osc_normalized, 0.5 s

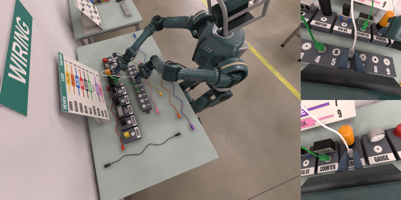R 707 -126 857, 70 16 -69, 22 -98 0, 15. L 554 -31 857, 75 15 -65, 20 -98 0, 16. Base. Camera 494 637 1740, -2 -47 -88, -99 14 -5

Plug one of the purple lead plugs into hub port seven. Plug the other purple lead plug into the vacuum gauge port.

[-0.054, -0.006, 0.056, 0.000, 0.000, 0.000, 0.46, -0.053, -0.006, 0.051, 0.000, 0.000, 0.000, 0.45, 0.000, 0.000, 0.000]
